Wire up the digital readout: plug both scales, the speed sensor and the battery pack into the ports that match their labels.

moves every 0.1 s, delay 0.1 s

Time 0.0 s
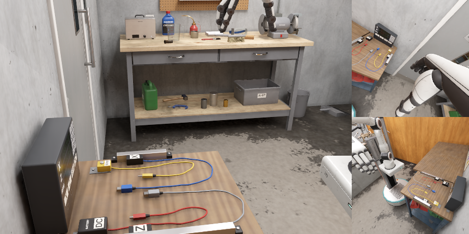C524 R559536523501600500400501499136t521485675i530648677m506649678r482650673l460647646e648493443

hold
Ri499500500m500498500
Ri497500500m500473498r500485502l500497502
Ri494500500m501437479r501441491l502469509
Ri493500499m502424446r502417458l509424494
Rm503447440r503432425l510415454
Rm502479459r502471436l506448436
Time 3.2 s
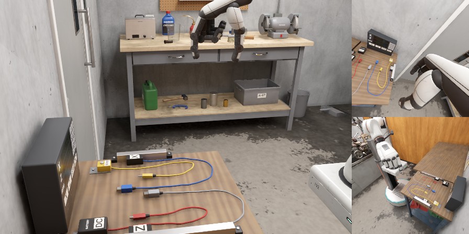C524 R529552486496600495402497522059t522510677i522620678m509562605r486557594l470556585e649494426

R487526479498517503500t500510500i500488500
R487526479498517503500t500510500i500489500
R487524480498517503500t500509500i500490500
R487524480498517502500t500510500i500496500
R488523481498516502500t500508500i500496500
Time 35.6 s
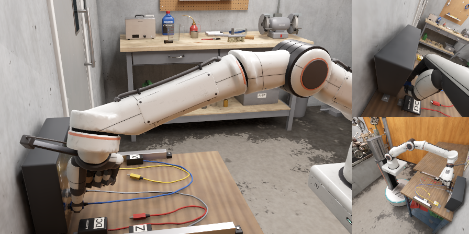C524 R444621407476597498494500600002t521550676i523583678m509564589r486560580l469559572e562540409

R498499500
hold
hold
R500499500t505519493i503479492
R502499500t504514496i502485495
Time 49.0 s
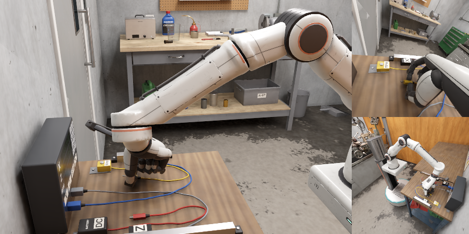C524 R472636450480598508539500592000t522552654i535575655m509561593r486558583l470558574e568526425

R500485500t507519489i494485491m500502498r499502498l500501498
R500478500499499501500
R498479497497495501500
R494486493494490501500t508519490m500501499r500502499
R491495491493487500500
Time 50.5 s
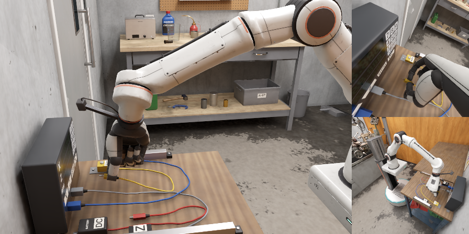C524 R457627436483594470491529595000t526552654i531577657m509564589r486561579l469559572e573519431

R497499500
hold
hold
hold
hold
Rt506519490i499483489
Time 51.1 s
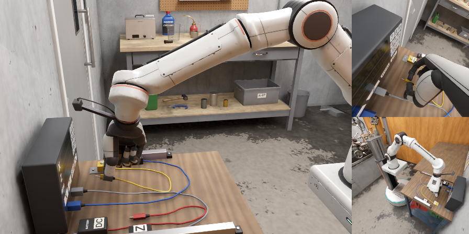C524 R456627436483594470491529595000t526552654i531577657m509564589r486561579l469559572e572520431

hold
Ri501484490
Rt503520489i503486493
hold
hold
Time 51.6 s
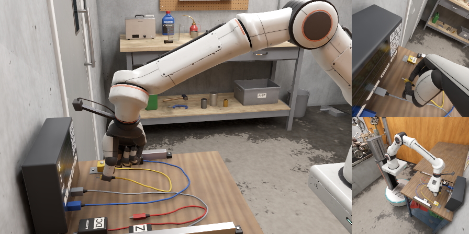C524 R456627436483594470491529595000t530551655i527577656m509564589r486561579l469559572e572520431

Ri502485491
hold
Rt501519489i501483490
hold
hold
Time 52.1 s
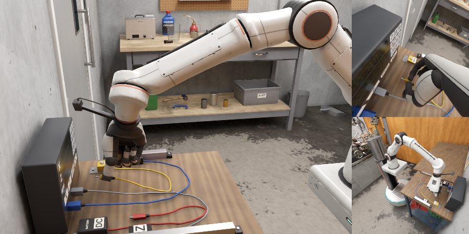C524 R456627436483594470491529595000t530552655i527578657m509564589r486561579l469559572e572520431

Ri503485491
hold
hold
hold
R499499500499497502500
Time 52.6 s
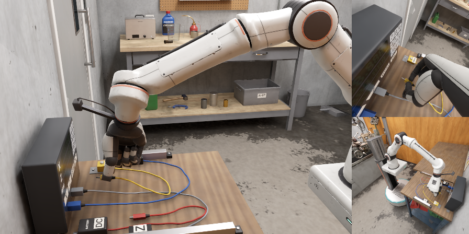C524 R456627436483594470491529595000t530552655i526577656m509564589r486561579l469559572e572520431

R497500500499495503500
R495500501499494504500t500519489
R494500501499492506500
R494499501499491506500
R493499501499492506500
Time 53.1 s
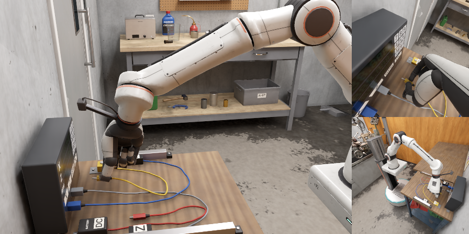C524 R453627436480592466478530593000t529552655i526577656m509564589r486561579l469559572e573519432

R490500500499494505500
R487500500499495504500
R485499499500497503500
R486499499
R490499498
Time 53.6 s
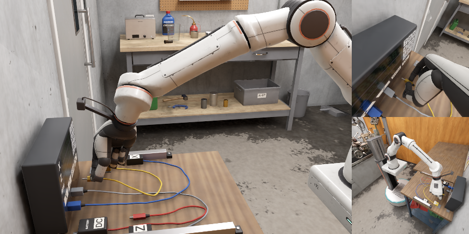C524 R445627435477590463467529590000t529552655i526577656m509564589r486561579l469559572e571521434

R494499499
R497498499t499519488
hold
hold
hold
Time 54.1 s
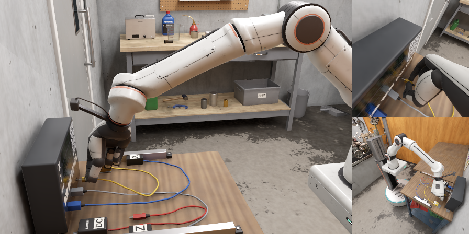C524 R443627435477590463467529590000t529552655i526578656m509564589r486561579l469559572e570522433

hold
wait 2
R501498500500503496500
R500496500501505493500
R499496499502506492500
R500497499502505493500
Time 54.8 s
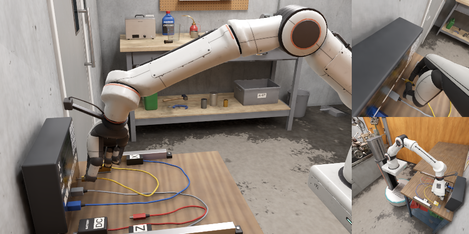C524 R443626435481592465474529592000t529552655i526578656m509564589r486561579l469559572e568525433

hold
Rt498519488
R501499500500500500500
hold
hold
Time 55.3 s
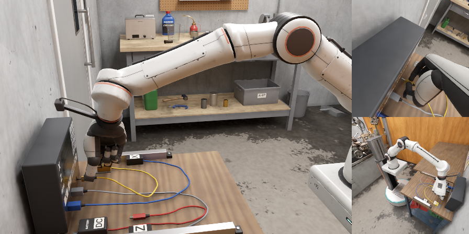C524 R443626435484593467479529593000t528552655i526578657m509564589r486561579l469559572e565528431

hold
hold
R500498500500501499500
hold
R499499499500501499500
R498499500
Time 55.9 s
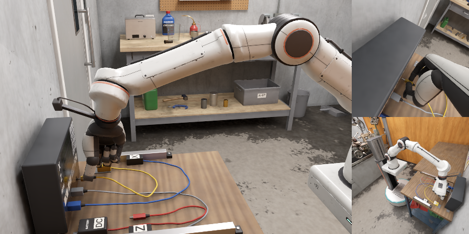C524 R443626435485593467480529593000t528552655i526578657m509564589r486561579l469559572e564529431

R497499500
R497499500
R497499500
R498499500t497519488i503484491
hold
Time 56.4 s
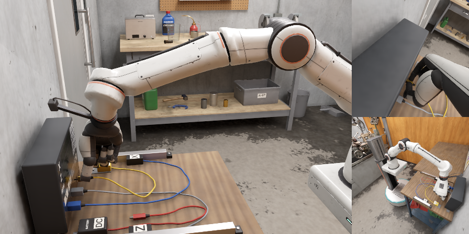C524 R441626434485593467480529594000t527552655i526578657m509564589r486561579l469559572e563532431

R500499500
hold
hold
R498497499
R497497498
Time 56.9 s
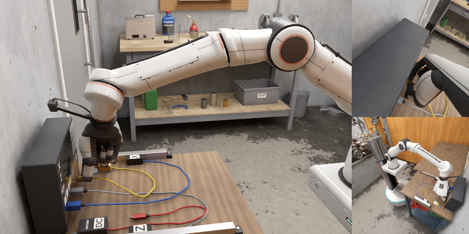C524 R440627435485593467481530594000t523553654i528579658m509564589r486561579l469559572e562533431

R495498498
R495498498t503517490i501483490
R494498498
R493498497
R493498497
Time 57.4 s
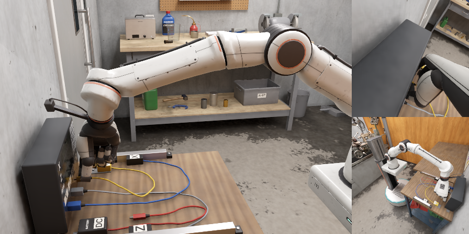C524 R439627434485593468481530594000t520553654i529578658m509564589r486561579l469559572e561535431

R493498497t507518490
hold
hold
hold
R500498498t508521488i501480487
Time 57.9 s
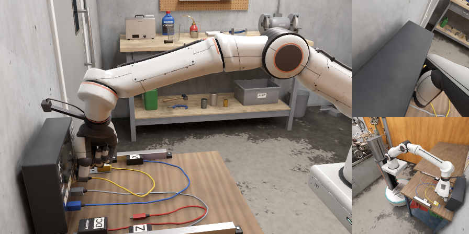C524 R437626434485593468481530594000t521553654i530578658m509564589r486561579l469559572e560537431

R502498499t506516491i500483489
R502499499t502506497i501494497
Rt498500499i502500500
R502499499t498499500i501501501
Rt498498500i501502500
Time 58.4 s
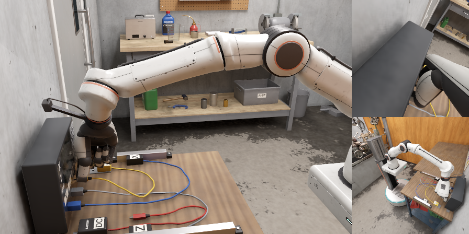C524 R437626434485593467481530594000t522551654i529579658m509564589r486561579l469559572e560535431

Rt499498500i501503500
Rt500494500i500507500m500499503r500499502l500499502
Rt502493500i499511499m500499508r500500505
Rt502496500i497507499m500499508r500499506l500499506
Rt502499500i497502499m500500509r500495507l502496506
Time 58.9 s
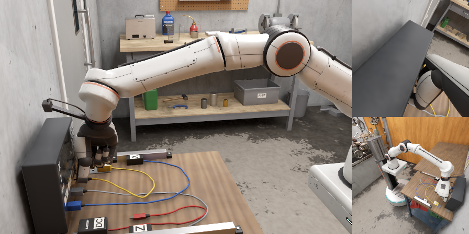C524 R438626433485593467480530594010t522545654i529589657m509563595r486561583l469558574e560535431

Rt501500501i497499500m500499508r500497508l501498507
R502499501t501500501m500499507l501499506
R503499501r500500503
R506499500r500500503l501500503
R509500500500499500500i500499500
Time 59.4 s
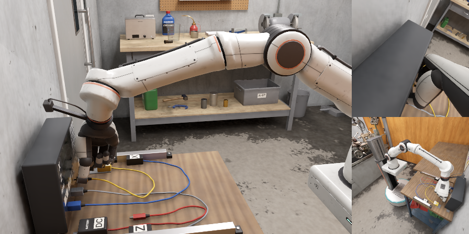C524 R438626434485593467480530594010t524544655i525590657m509562605r486557592l470555583e561535431

R513501500l500500501
R514501501t500503500i500497500
R513501501t500505500i500495500
R510501500i500495500
R507500500t500503500i500494500
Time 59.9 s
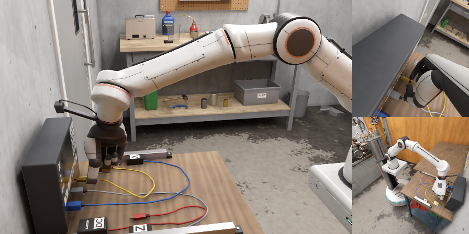C524 R444627434485593467480530593004t524548655i525586657m509562605r486557594l470555585e565529431

R503499500t500503500i501494500
R499499500i501494500
R497500500t500503500i501494500
R497499500t500504499i500494499
R497498500t500504499i500499499
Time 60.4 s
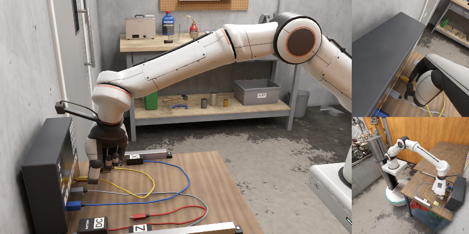C524 R444628434486593467480530593000t524552655i526578658m509562605r486557594l470555585e565528431

R496498499500499500500t501504498i501494497r500500499l501500499
R495498499t503513494i503486492m500500496r500500496l501501497
R495498499t504520489i505478487l501501496
R494498498t504522487i505477485m500500495r500500496l501501496
R494497498i505477485m500500495r500500496l501501496
